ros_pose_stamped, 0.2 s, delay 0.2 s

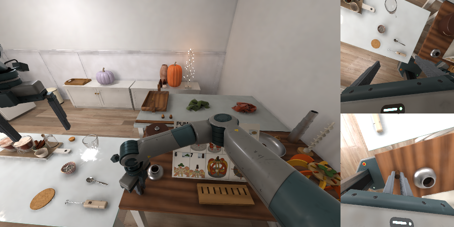R 396 164 33, 0 0 -100, 93 -38 0, 18. L 419 473 351, 0 0 -100, 48 -88 0, 128. Base. Camera 143 11 639, 82 6 -57, 8 -100 0
right_pose: {position: {x: 0.3964, y: 0.1644, z: 0.0334}, orientation: {x: 0.830, y: 0.558, z: -0.001, w: 0.000}}
right_gripper: {position: 0.0179}
left_pose: {position: {x: 0.4190, y: 0.4735, z: 0.3512}, orientation: {x: -0.969, y: -0.248, z: -0.001, w: 0.001}}
left_gripper: {position: 0.1280}
base: {forward: 0.0000, left: 0.0000, turn_left: 0.000}

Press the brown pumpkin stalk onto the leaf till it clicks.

right_pose: {position: {x: 0.3967, y: 0.1612, z: 0.0602}, orientation: {x: 0.830, y: 0.557, z: -0.001, w: 0.000}}
right_gripper: {position: 0.0000}
left_pose: {position: {x: 0.4191, y: 0.4733, z: 0.3512}, orientation: {x: -0.969, y: -0.248, z: -0.001, w: 0.002}}
base: {forward: -0.0001, left: 0.0001, turn_left: 0.000}
